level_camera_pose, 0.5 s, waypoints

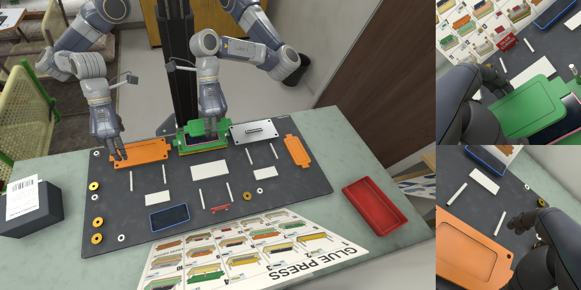R -284 559 355, 0 100 -2, 25 -2 -97, 96, tips 15 -10 124, 24 104 125, 6 105 126, -10 40 66, -22 39 60. L -7 523 413, 1 100 -2, -24 2 97, 60, tips 15 -9 124, 24 -85 125, 7 -85 125, -10 -42 56, -22 -42 51. Base. Camera 654, 4 84 54, 100 -5 0
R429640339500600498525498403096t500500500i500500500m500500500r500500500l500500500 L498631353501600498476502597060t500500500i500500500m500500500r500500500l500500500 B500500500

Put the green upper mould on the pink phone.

Rt500499500 L493646355500600498475502597045t501486499i499508500m500506499r499500500
